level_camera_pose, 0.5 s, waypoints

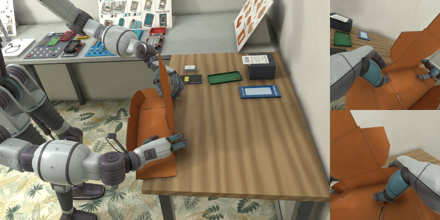R -75 760 774, 30 50 81, 95 -27 -18, 83, tips 36 8 153, 30 111 155, 6 111 154. L -81 738 1036, -13 57 -81, -99 0 16, 27, tips 23 -44 149, 29 -87 154, 6 -96 153. Base. Camera 1531, -7 62 78, 99 11 0
R481690443530550581595473482083t500500500i500500500m500500500 L480685509487557419401500516027t500500500i500500500m500500500 B500500500

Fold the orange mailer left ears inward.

R481691443530551581594472482095t472488498m500501500 L480685509487557419401500516068t499530504i501484500m500493501
